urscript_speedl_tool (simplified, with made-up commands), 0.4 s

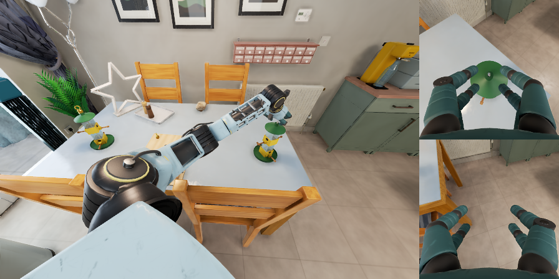R 706 507 68, 28 67 69, 93 0 -37, 71, tips 19 -44 131, 19 44 131, -19 44 131, -19 -44 131. L 337 398 575, 49 74 46, 67 1 -74, 36, tips 19 26 131, 19 -26 131, -19 -26 131, -19 26 131. Base. Head 49 43. Camera 687, 0 69 73, 100 0 0

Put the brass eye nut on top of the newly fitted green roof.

right: speedl(in_tool([-0.003, 0.007, 0.003, 0.00, 0.00, 0.00]), a=5)
right: rq_move(93)
right: set_thumb([0.000, 0.000, 0.000])
right: set_index([0.000, 0.000, 0.000])
right: set_middle([0.000, 0.000, 0.000])
right: set_ring([0.000, 0.000, 0.000])
left: speedl(in_tool([0.002, 0.007, 0.002, 0.00, 0.00, 0.00]), a=5)
left: rq_move(174)
left: set_thumb([0.000, 0.000, 0.000])
left: set_index([0.000, 0.000, 0.000])
left: set_middle([0.000, 0.000, 0.000])
left: set_ring([0.000, 0.000, 0.000])
set_base([-0.027, 0.053, -0.001])
set_head([0.00, 0.00])
